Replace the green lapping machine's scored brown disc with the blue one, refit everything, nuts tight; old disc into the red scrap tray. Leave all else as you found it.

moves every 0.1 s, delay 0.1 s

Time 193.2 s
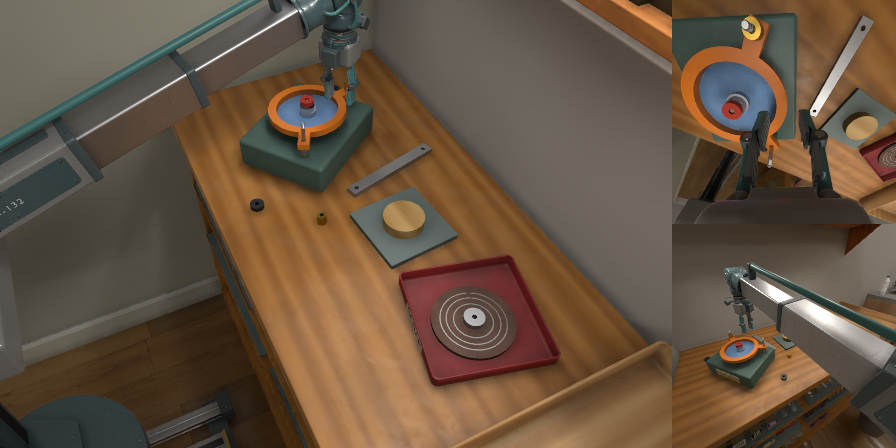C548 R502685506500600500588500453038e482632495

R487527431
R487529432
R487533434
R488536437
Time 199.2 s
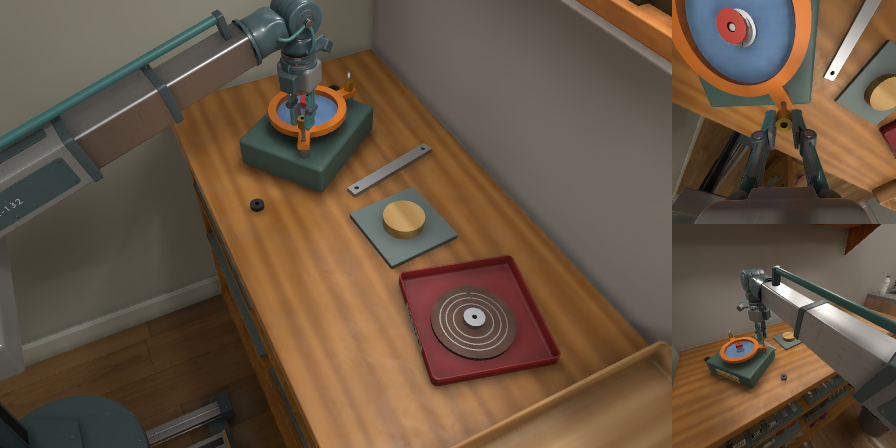C548 R483686490500600500588500452019e463634476

R499502499
R499501499
R499501500
R499502501
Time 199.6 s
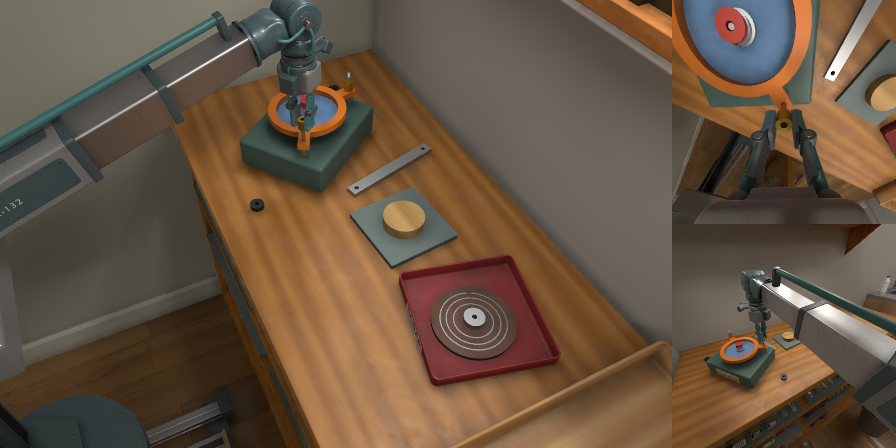C548 R483686490500600500588500452019e463635476

R500503500
R500505500
R500506500
R500506500
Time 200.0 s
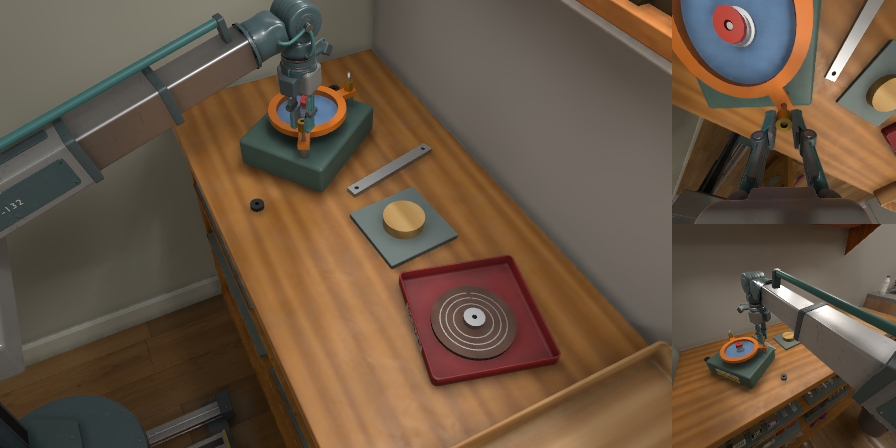C548 R483688490500600500588500452019e463636476

R500506500
R500506500
R500507500
R500507500
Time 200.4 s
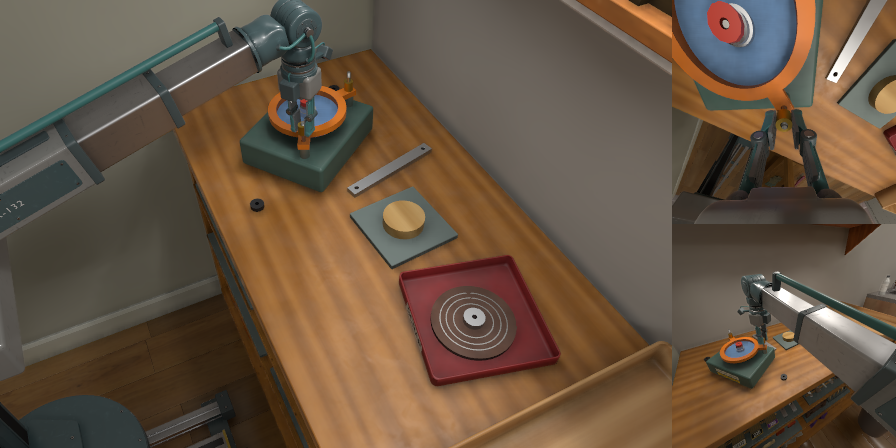C548 R483690490500600500588500452019e463638476

R500507500
R500507500
R500507500
R500506500
